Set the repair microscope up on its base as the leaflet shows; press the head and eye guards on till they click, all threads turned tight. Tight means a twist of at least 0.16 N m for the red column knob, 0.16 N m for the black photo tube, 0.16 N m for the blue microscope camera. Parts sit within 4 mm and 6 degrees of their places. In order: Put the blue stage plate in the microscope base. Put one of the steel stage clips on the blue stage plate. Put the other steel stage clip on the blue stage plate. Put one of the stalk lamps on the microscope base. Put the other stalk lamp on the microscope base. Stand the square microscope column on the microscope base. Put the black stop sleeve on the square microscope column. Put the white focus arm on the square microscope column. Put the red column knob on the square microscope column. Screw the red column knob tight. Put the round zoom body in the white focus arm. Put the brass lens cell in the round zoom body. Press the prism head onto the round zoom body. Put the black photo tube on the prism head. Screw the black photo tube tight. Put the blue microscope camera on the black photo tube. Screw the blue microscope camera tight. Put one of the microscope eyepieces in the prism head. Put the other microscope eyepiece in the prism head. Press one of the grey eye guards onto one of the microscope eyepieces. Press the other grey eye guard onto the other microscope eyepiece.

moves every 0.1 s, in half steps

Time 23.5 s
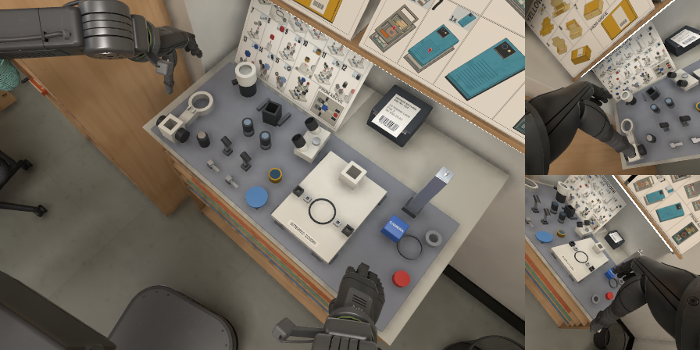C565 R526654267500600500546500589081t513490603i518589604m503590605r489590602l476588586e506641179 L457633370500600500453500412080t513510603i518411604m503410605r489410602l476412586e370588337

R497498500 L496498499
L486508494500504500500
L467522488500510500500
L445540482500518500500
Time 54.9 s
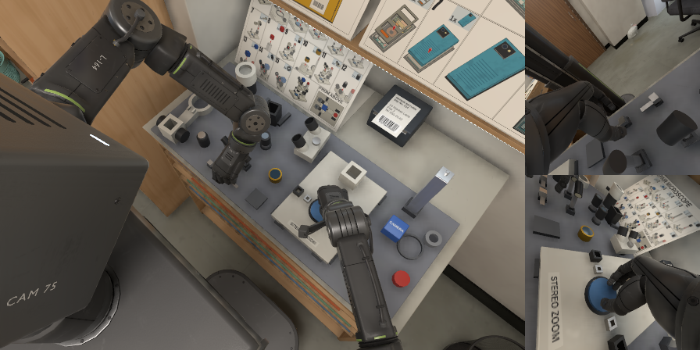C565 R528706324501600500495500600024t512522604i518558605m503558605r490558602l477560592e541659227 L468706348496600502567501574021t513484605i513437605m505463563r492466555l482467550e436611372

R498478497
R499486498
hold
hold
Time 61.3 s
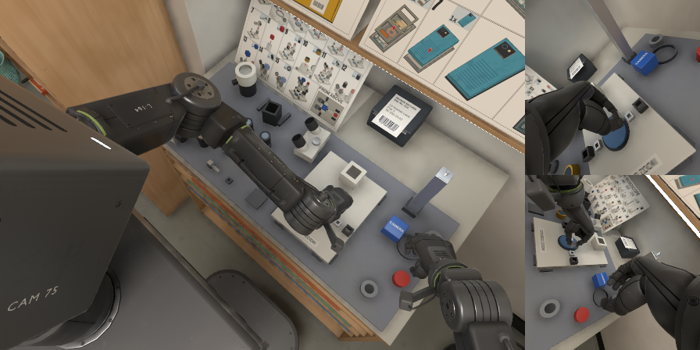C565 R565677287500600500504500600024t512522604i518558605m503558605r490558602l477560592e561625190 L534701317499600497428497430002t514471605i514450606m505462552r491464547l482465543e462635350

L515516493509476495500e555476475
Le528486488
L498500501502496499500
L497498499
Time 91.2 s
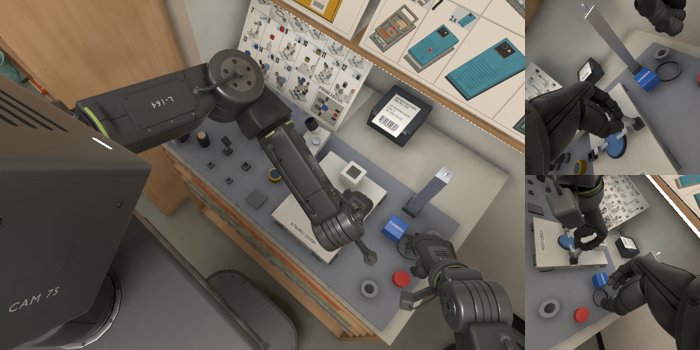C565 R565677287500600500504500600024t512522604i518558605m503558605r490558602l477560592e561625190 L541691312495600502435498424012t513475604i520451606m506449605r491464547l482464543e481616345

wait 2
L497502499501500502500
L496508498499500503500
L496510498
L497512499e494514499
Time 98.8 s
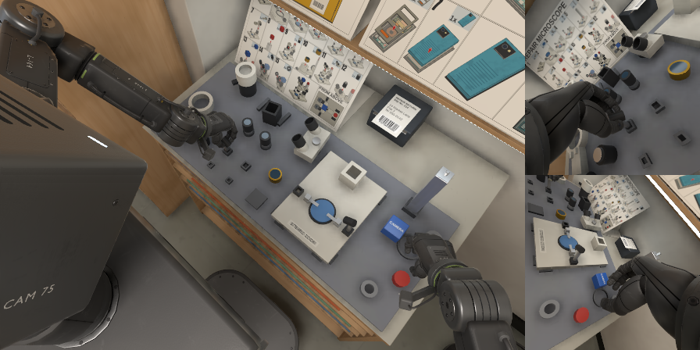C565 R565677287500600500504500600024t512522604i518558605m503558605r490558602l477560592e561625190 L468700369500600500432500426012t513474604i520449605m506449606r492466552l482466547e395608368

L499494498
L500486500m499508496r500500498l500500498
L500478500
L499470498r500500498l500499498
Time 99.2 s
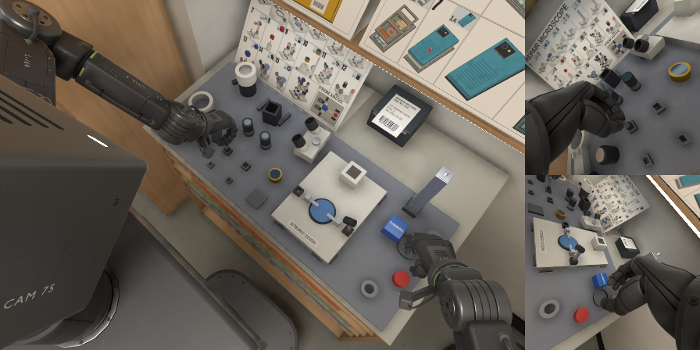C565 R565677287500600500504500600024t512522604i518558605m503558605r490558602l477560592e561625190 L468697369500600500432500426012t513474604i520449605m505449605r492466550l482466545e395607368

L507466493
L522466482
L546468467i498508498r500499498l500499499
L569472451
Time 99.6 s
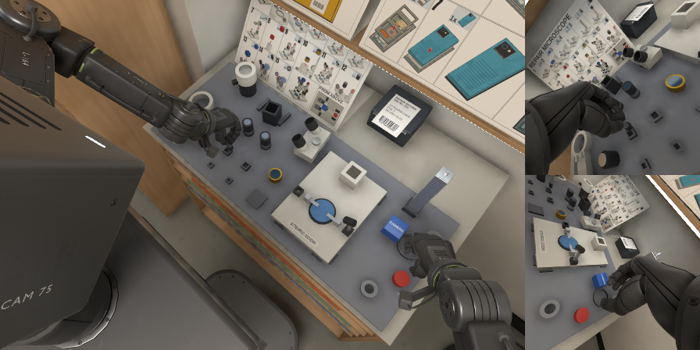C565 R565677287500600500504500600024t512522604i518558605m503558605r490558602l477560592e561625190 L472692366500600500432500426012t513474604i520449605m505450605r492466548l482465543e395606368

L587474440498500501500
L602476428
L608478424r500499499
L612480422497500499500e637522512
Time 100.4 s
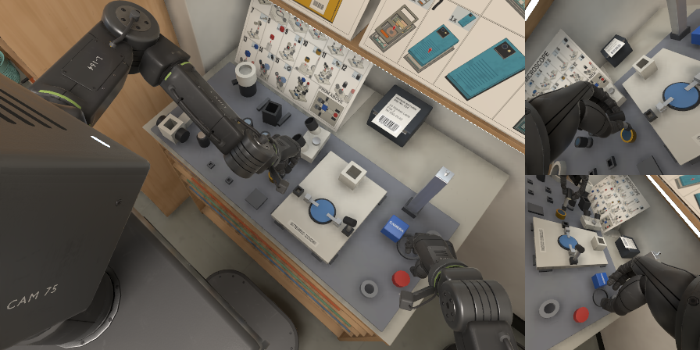C565 R565677287500600500504500600024t512522604i518558605m503558605r490558602l477560592e561625190 L506686343498600498433497426012t513474604i519449606m505450605r492465547l482465543e435614371

L564506451e595496479
L542514469e569492483
L520518483e542496488
hold
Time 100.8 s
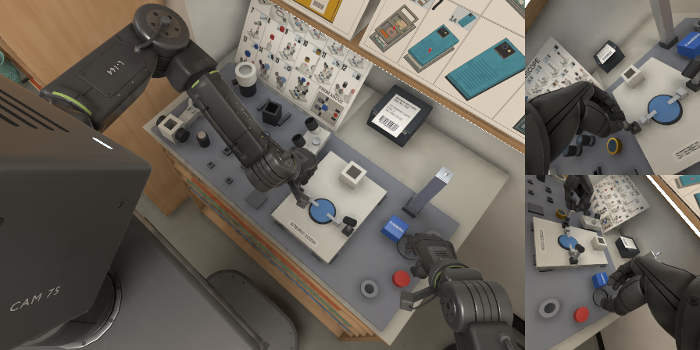C565 R565677287500600500504500600024t512522604i518558605m503558605r490558602l477560592e561625190 L515689336498600498433497426012t513474604i519449606m505450605r492465547l482465543e449613368

hold
hold
hold
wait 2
Lt500486496i499508497m500507497r499499500
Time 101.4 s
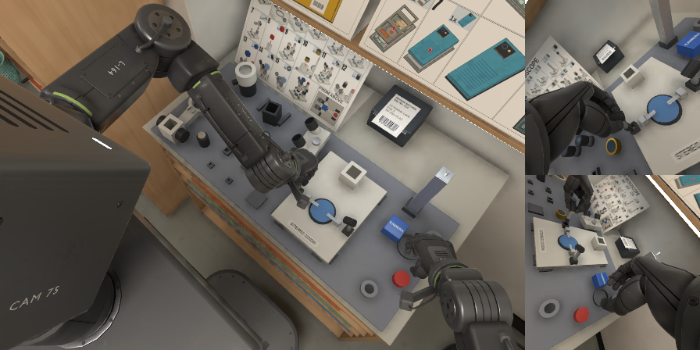C565 R565677287500600500504500600024t512522604i518558605m503558605r490558602l477560592e561625190 L515689336499600498433497426012t513474604i519449606m505450605r492465547l482465543e450613368

L497500502
hold
hold
L497498499
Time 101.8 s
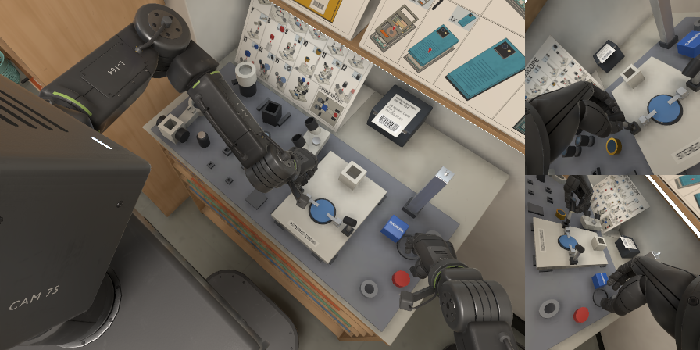C565 R565677287500600500504500600024t512522604i518558605m503558605r490558602l477560592e561625190 L515689337499600498433497426012t511475605i519450605m505450605r491464547l482465543e449613368

Lt502485495i499506498
hold
hold
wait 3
L497500499496496500500
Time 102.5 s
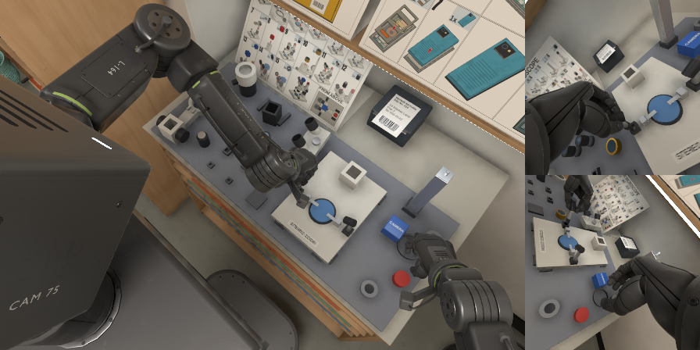C565 R565677287500600500504500600024t512522604i518558605m503558605r490558602l477560592e561625190 L515689336499600497433497426012t512474604i520450605m505450605r491464547l482465543e449613368

L497500499493492500500
L497500499490488499500
L497502499490488499500
L498504501
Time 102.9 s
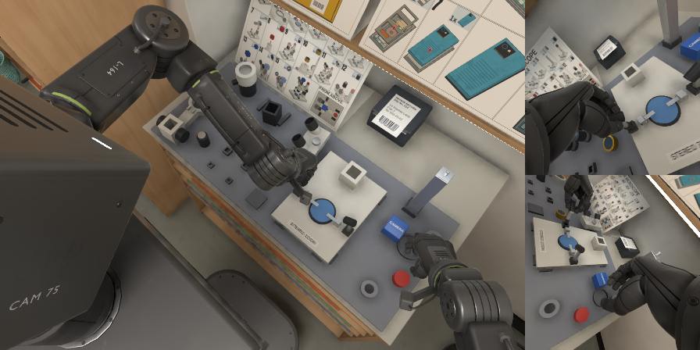C565 R565677287500600500504500600024t512522604i518558605m503558605r490558602l477560592e561625190 L515689336499600492437493422012t512474604i520450605m505450605r491464547l482465543e449614368

L498506501t503485495
L498506501499498498500
L497506499
L497506499
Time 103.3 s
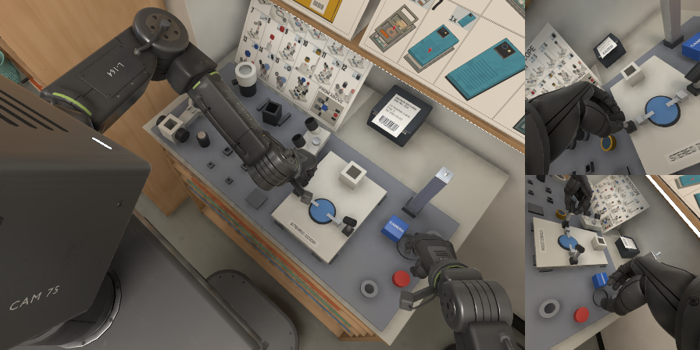C565 R565677287500600500504500600024t512522604i518558605m503558605r490558602l477560592e561625190 L515691336500600491438493422012t512474604i520449605m505450605r491464547l482465543e448615368

hold
L497502499
hold
L497500499
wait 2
L497502499
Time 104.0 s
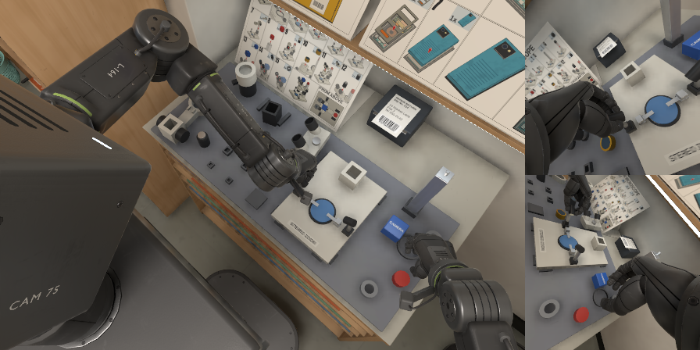C565 R565677287500600500504500600024t512522604i518558605m503558605r490558602l477560592e561625190 L515691336500600491438493422012t512474604i520449605m505450605r491464547l482465543e448615368

L497506499
L497510499
L497512499
L497512499
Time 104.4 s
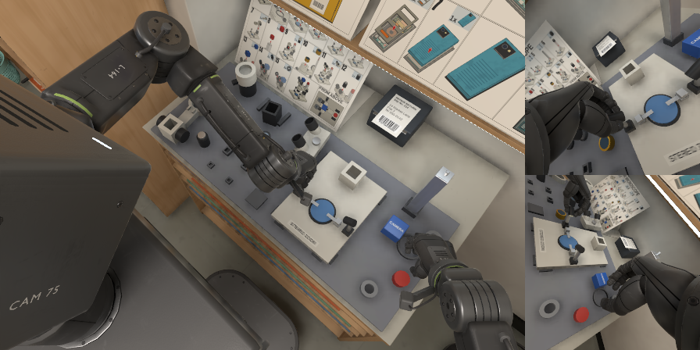C565 R565677287500600500504500600024t512522604i518558605m503558605r490558602l477560592e561625190 L515693336500600491438493422012t512474604i520449605m505450605r491464547l482465543e448616367

L497512499
L497510499
hold
hold
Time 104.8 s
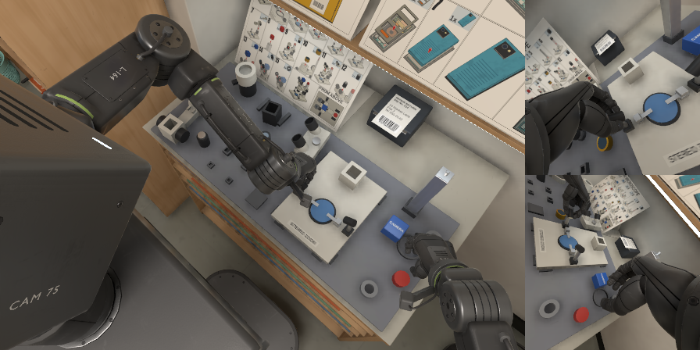C565 R565677287500600500504500600024t512522604i518558605m503558605r490558602l477560592e561625190 L515695336500600491438493422012t512474604i520449605m505450605r491464547l482465543e448618367

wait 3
Lt501492498i500504499m500503499
L497502499t500501500i500501500m500501500
Li500499500m500499500
L497500499t500501500i499498500m500498500
L497498499t500501500i500497500m500497500
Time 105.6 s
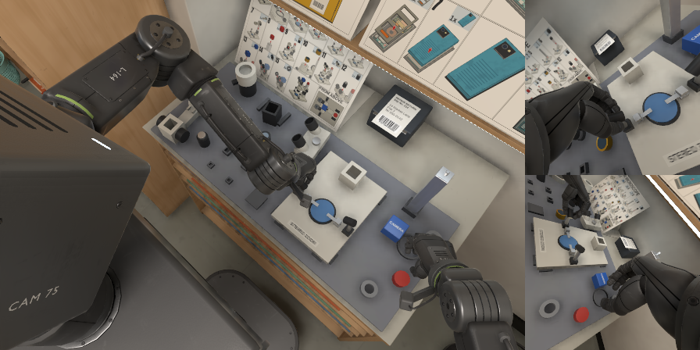C565 R565677287500600500504500600024t512522604i518558605m503558605r490558602l477560592e561625190 L515695336500600491438493422015t512476605i520448605m505449605r491464547l482465543e448618367

L498492501t500502500i500497500m500497500
L497476502t500508500i500491500m500491500r500501503l500501502e501480506
L498458504t500513500i500487500m500486500
L505448504501502497500t500514500i500485500m500485500r500502506l501502504
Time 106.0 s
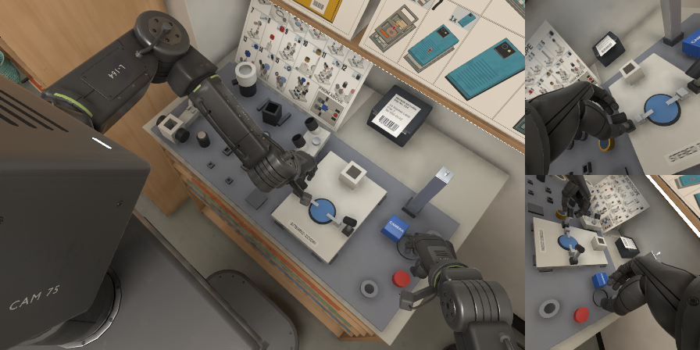C565 R565677287500600500504500600024t512522604i518558605m503558605r490558602l477560592e561625190 L515692337500600491438493422030t512483605i520439606m505440606r491465549l481466544e448615368

L514450503499502494500i500490500r500500503l500501502
L537460503497502488500r500500503l501502503
L557472501493502481500r500500502l501501502
L582480497490504473500m500499500l501501502e524504490
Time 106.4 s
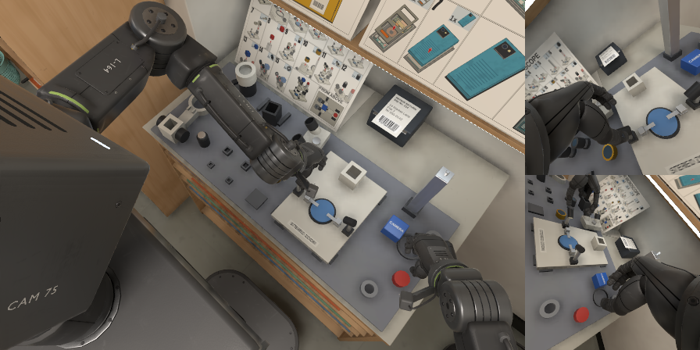C565 R565677287500600500504500600024t512522604i518558605m503558605r490558602l477560592e561625190 L521685337506599489437495423049t512492605i520430606m505430606r491465553l482468548e449612368

L599486498488504470500r500500502e531510486
L613490497486504466500l500500501e537518480
L617492496483504464500r500500501e536528475
L620492497478504464500e539530472
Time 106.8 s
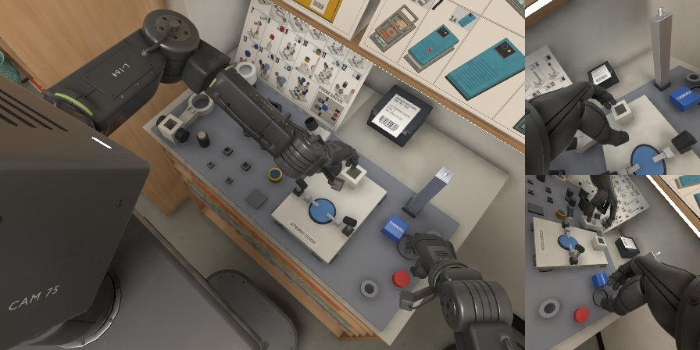C565 R565677287500600500504500600024t512522604i518558605m503558605r490558602l477560592e561625190 L540683336522596481435500424050t512493605i520429606m505429606r491466555l482468549e454615365

L622494496476504465500r500501501l500499501e543532467
L620494497476504468500e550528463
L616496497477504470500
L604496497477504474500
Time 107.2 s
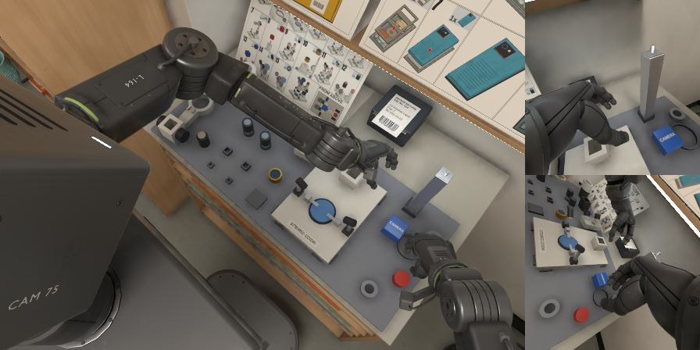C565 R565677287500600500504500600024t512522604i518558605m503558605r490558602l477560592e561625190 L561682335538587467433501426050t512492605i520429606m505429606r491466556l482467550e463619359

L588496498479504478500
L567498499484502482500
L549496500487500487500
L528498499492500491500
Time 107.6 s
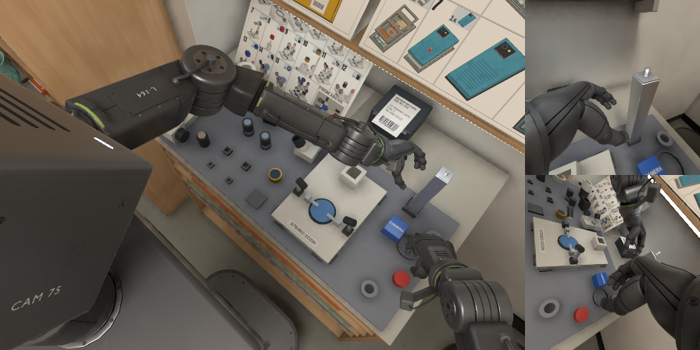C565 R565677287500600500504500600024t512522604i518558605m503558605r490558602l477560592e561625190 L575682334546578458432500427050t512493605i520429606m505429606r491466556l482467550e469622353

hold
hold
hold
hold
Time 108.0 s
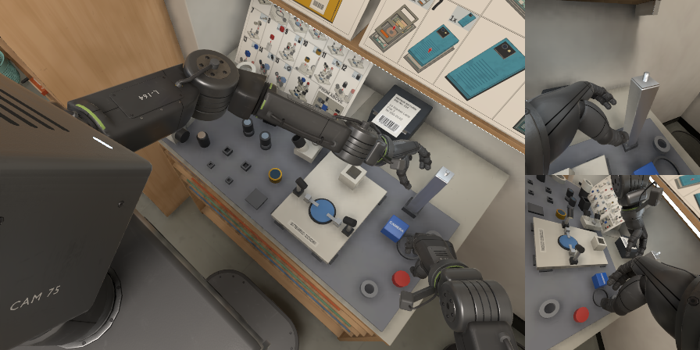C565 R565677287500600500504500600024t512522604i518558605m503558605r490558602l477560592e561625190 L576681334547576456432501427050t512493605i520429606m505429606r491466556l482467550e470623352

hold
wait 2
L508516490t500495500i500505500m500505500
L518532480
L527546472m500505500
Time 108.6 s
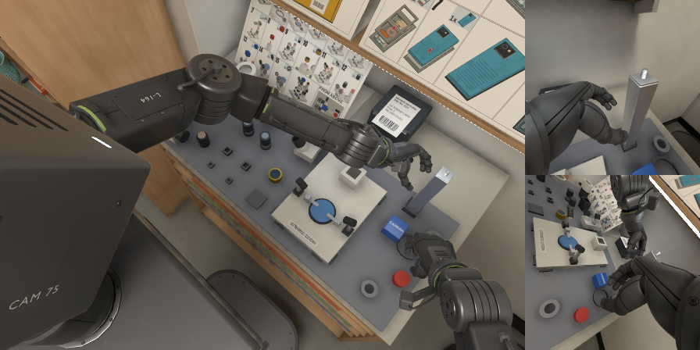C565 R565677287500600500504500600024t512522604i518558605m503558605r490558602l477560592e561625190 L578684333547576456432501427044t512489605i520433606m505433606r491466556l482467550e472625349

L529548471t500496500i500505500m500506500
L525542473t500496500i500505500m500506500
L520532479500498500500t500496500i500505500m500506500
L511520487t500496500i500506500m500506500
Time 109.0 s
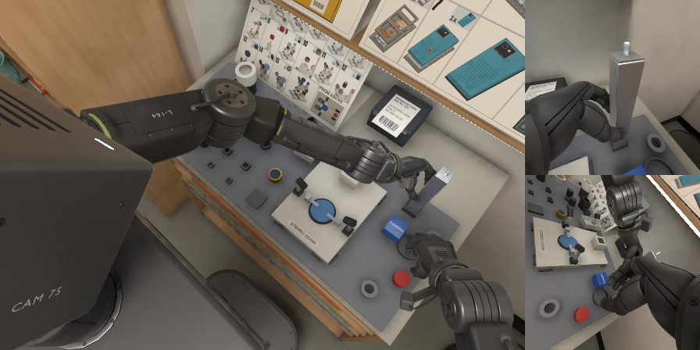C565 R565677287500600500504500600024t512522604i518558605m503558605r490558602l477560592e561625190 L583691328547576456432500427033t512485605i520438606m505439606r491466556l482467550e477629340

Lt500496500i500506500m500506500
Lt500495500i500506500m500506500
Lt500495500i500506500m500501500
Lt500500499i500504500
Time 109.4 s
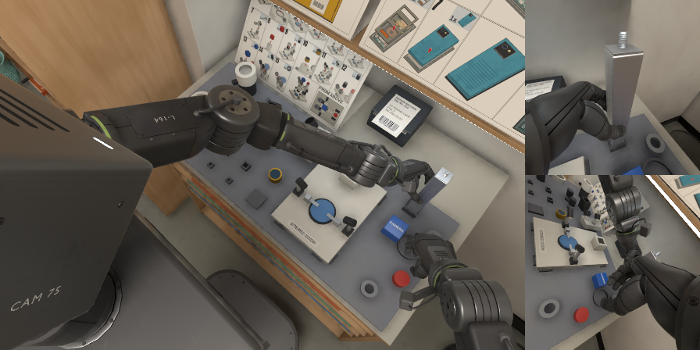C565 R565677287500600500504500600024t512522604i518558605m503558605r490558602l477560592e561625190 L584693327547576456432500427025t512482605i520444606m505444606r491466556l482467550e478630338

Lt501486497i499507498m500508497r500500499l500500499
Lt503473491i498513495m499515494r500500497l501500498
Lt504463484i498518492m499518491
Ll501500498
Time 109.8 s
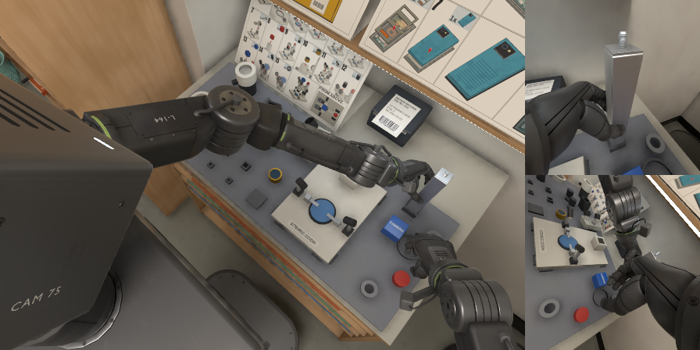C565 R565677287500600500504500600024t512522604i518558605m503558605r490558602l477560592e561625190 L584693327547576456432500427022t512481604i520446605m505446605r491466554l482467549e478630338

Lt504464484i497518493m499518491r500500498l501500498
Lr500500498
Lr500500498l500500498
hold
L494498499i500519493r500500498l500500498
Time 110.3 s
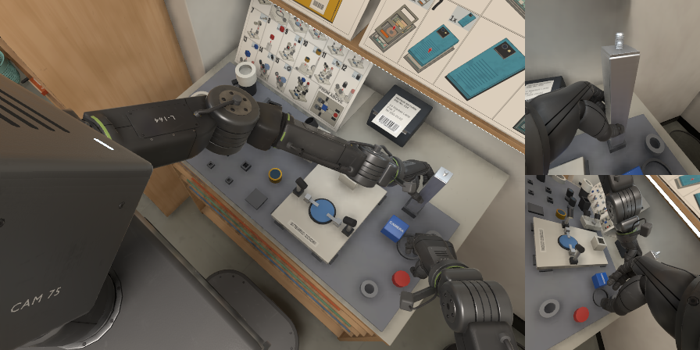C565 R565677287500600500504500600024t512522604i518558605m503558605r490558602l477560592e561625190 L584693327547576456432501427021t511480604i518445605m501446605r492467551l482467546e478630338

L494490499e497502502
L494478499e494500509
L494462499r500499498l500499498e492496514
L494452501e489488521
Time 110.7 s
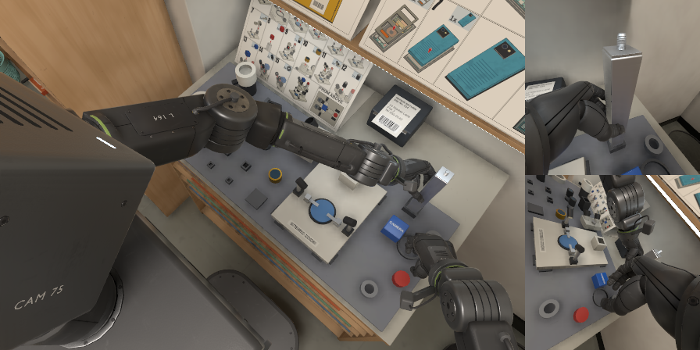C565 R565677287500600500504500600024t512522604i518558605m503558605r490558602l477560592e561625190 L584690327547577456432500427021t511480604i521446605m501446605r492467549l482467544e477630340

L479448508e480486536
L464452517
L442456531498498501500
L422458541i496519492m504518491r500499499l500499500
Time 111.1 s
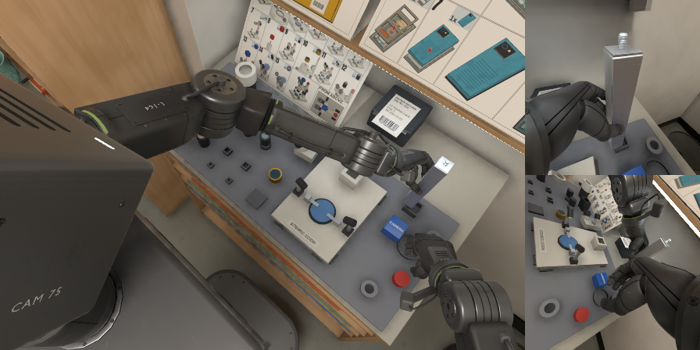C565 R565677287500600500504500600024t512522604i518558605m503558605r490558602l477560592e561625190 L579683330547577457432500426021t511480604i521446605m500446605r492466548l482466543e471628348

L404458550498498501500
L392460554e402478577
L388464555498498501500m498517493r500499499e400474571
L392468554e403472560
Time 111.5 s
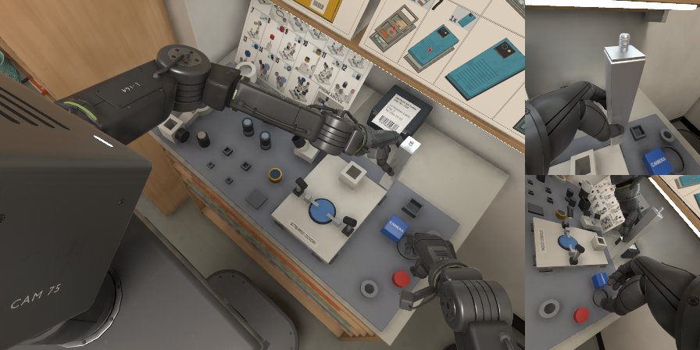C565 R565677287500600500504500600024t512522604i518558605m503558605r490558602l477560592e561625190 L563676339548577457434500425021t510480604i520447605m507445605r492465547l482465543e455626360

L404478547e412476544
L421490539498500501500t508464484m500519491e426482532
L444504527e452492518
L466516516e474502507
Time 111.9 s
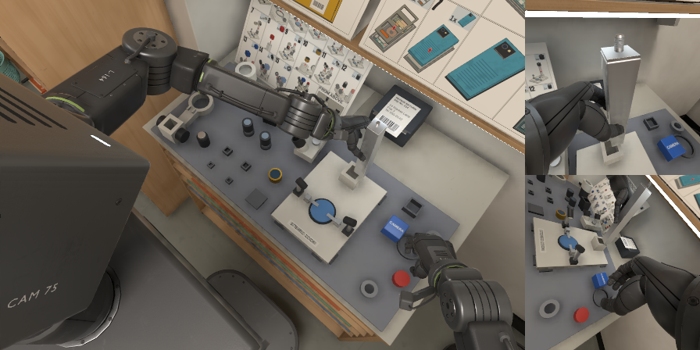C565 R565677287500600500504500600024t512522604i518558605m503558605r490558602l477560592e561625190 L549674346548577457434499425021t511480604i520447605m508445606r492464547l482465543e442623367

L483514506m496517492e489502502
hold
hold
L496498500t508463483m500518491
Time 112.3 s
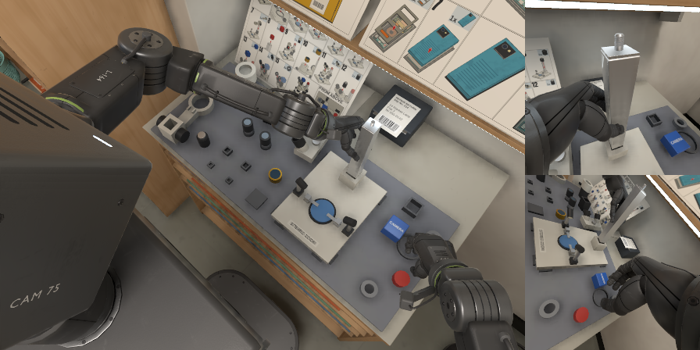C565 R565677287500600500504500600024t512522604i518558605m503558605r490558602l477560592e561625190 L547676347548577457434499425022t511480604i520446605m504446606r492464547l482465543e440623367

hold
hold
hold
hold
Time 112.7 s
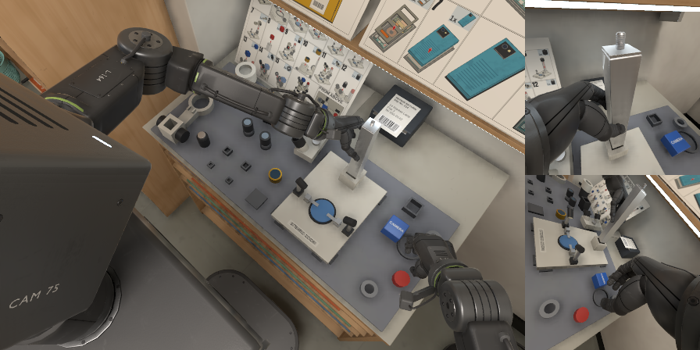C565 R565677287500600500504500600024t512522604i518558605m503558605r490558602l477560592e561625190 L547676347548577457434499425021t512480604i520446605m508446605r492464547l482465543e440623367

hold
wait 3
L497498499502498499500
L499500498503498498500
L498502497
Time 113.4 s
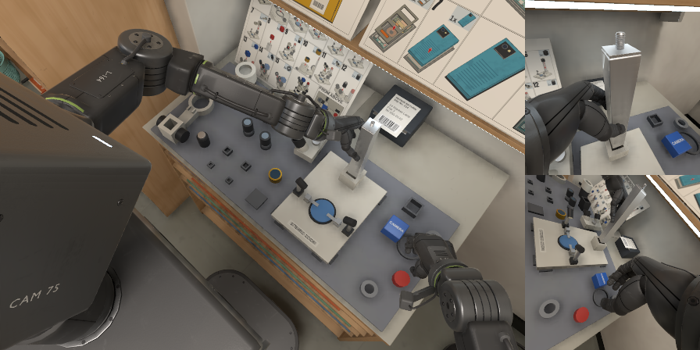C565 R565677287500600500504500600024t512522604i518558605m503558605r490558602l477560592e561625190 L547676347548577458435499424021t512480604i520446605m508446605r492464547l482465543e440624367

L498502497502500499500
L497502499
L497502499
L497504499t508463483
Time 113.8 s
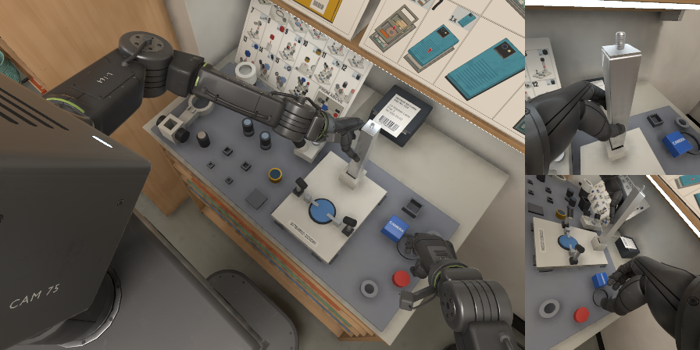C565 R565677287500600500504500600024t512522604i518558605m503558605r490558602l477560592e561625190 L548677347548577458435500424021t512480604i520446605m508446605r492464547l482465543e440625366

L497506499
L497506499
L496506500
hold
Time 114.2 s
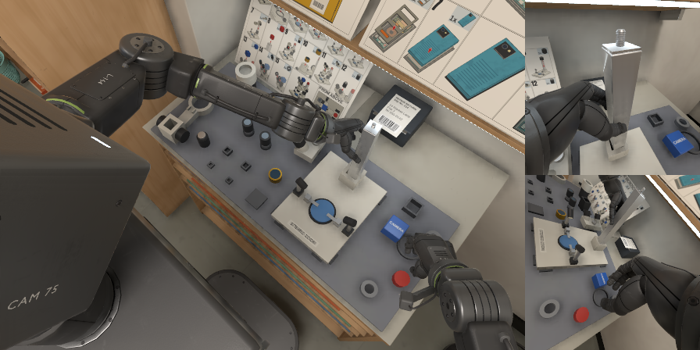C565 R565677287500600500504500600024t512522604i518558605m503558605r490558602l477560592e561625190 L548678347549577458434500424021t515481605i520446605m508447605r492464547l482465543e440626366

hold
hold
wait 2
Lt503463483m496516492
hold
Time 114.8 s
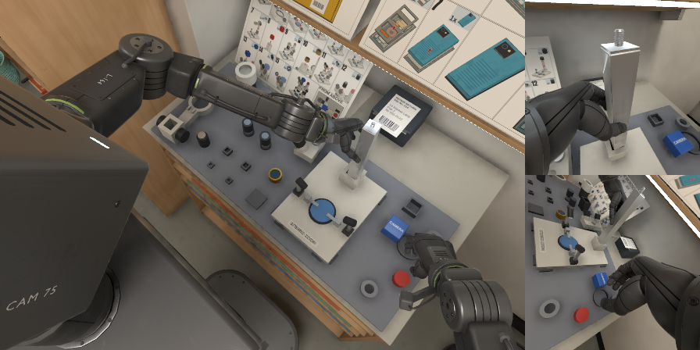C565 R565677287500600500504500600024t512522604i518558605m503558605r490558602l477560592e561625190 L548678347549577458434501424021t515480605i520446605m505446605r492464547l482465543e440626366

hold
hold
L496494498
L496486498
L496484498
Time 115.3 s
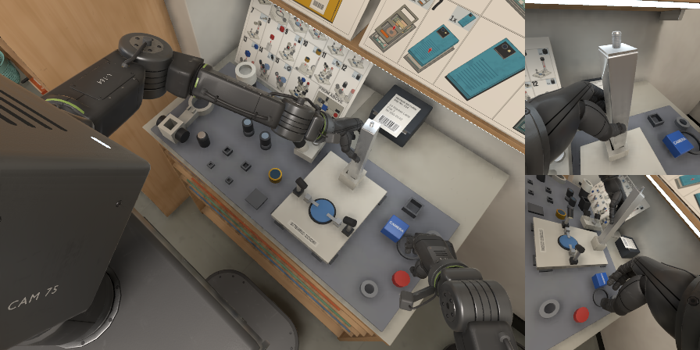C565 R565677287500600500504500600024t512522604i518558605m503558605r490558602l477560592e561625190 L547678347549577458435500424021t514480604i520446605m503447605r492464547l482465543e440625366

hold
hold
Lt503463483m502516493
hold
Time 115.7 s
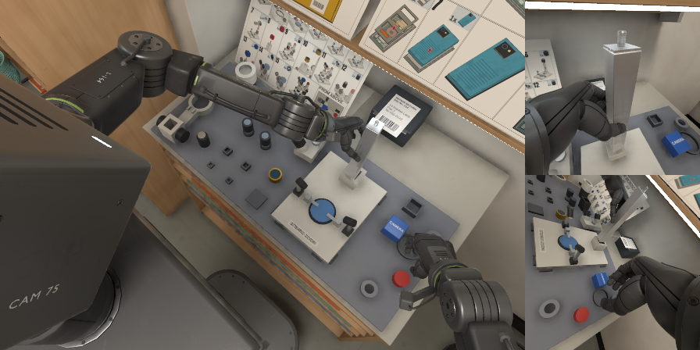C565 R565677287500600500504500600024t512522604i518558605m503558605r490558602l477560592e561625190 L547676347548577458435500424021t514480604i520446605m504447605r492464547l482465543e440625366

hold
hold
hold
hold
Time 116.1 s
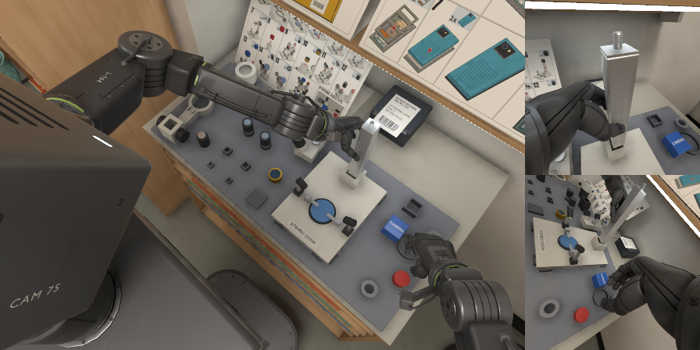C565 R565677287500600500504500600024t512522604i518558605m503558605r490558602l477560592e561625190 L547676347548577458435500424021t512480604i520446605m507446606r492464547l482465543e440625367

L497498499502504499500
L498498501502508499500
L498498501503510498500
L498498501503510498500
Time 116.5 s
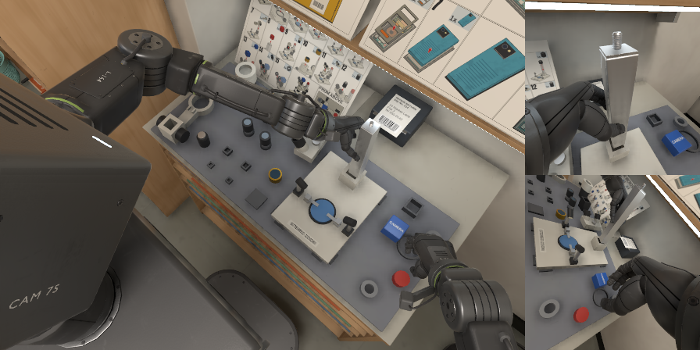C565 R565677287500600500504500600024t512522604i518558605m503558605r490558602l477560592e561625190 L548677347547577457432501427021t512480604i520446605m507446606r492464547l482465543e440624367

L498500501
hold
L497502499
L497502499
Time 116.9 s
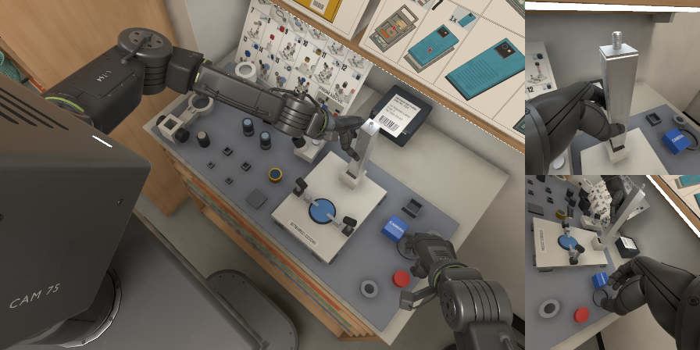C565 R565677287500600500504500600024t512522604i518558605m503558605r490558602l477560592e561625190 L548677347547577457430502429021t512480604i520446605m507446606r492464547l482465543e440624367

L497504499
L497506499
L497506499
L496506498
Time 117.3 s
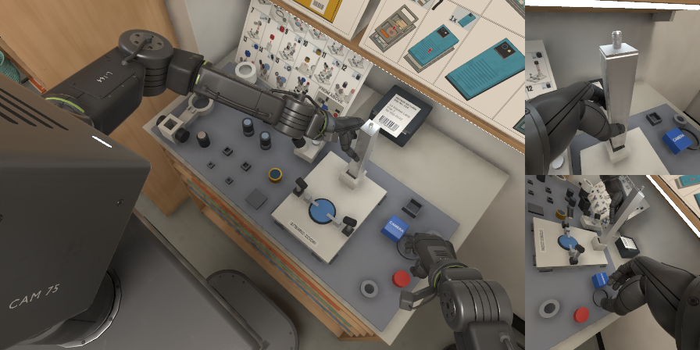C565 R565677287500600500504500600024t512522604i518558605m503558605r490558602l477560592e561625190 L548678347547577457430503429021t513480604i520446605m507446606r492464547l482465543e440624367

L496506498
hold
Lt506464483i497518493m497518491
hold
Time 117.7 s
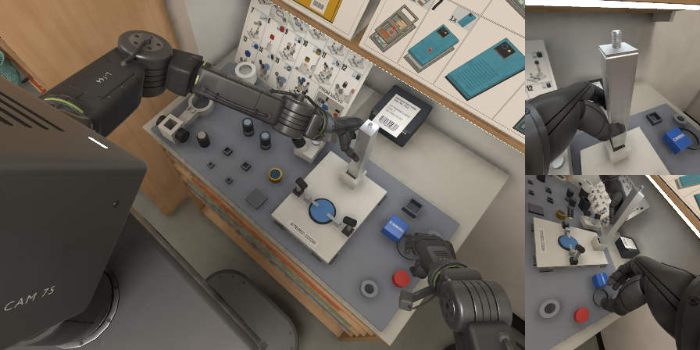C565 R565677287500600500504500600024t512522604i518558605m503558605r490558602l477560592e561625190 L548678347547577457430503429021t513480604i521446605m507446606r492464547l482465543e440624367

hold
hold
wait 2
L498500497501502502500
L498494497501504502500
